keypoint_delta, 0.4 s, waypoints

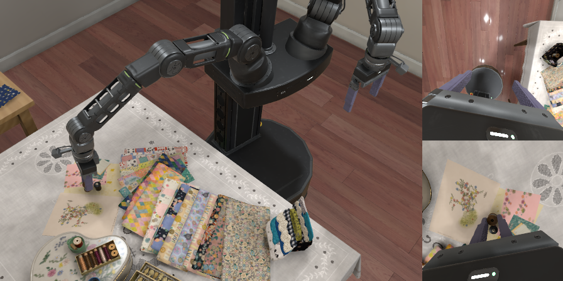R -424 1248 855, -12 99 -7, -49 0 87, 26. L 477 977 992, 0 100 0, -81 0 -58, 110. Camera 1295, 0 77 64, 100 0 0

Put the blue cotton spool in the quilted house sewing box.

R543458495499502510495499496 L500500500500500500500500500
